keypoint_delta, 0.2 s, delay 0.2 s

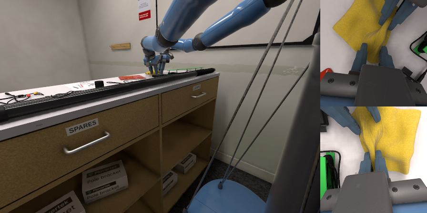R 0 122 1133, -22 96 -19, -77 -5 64, 11. L -45 119 1072, 14 83 53, 94 7 -35, 28. Camera 1041, -1 34 94, 100 2 0

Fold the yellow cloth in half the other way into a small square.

R500508501498500500505501494 L504476501502502498490500502
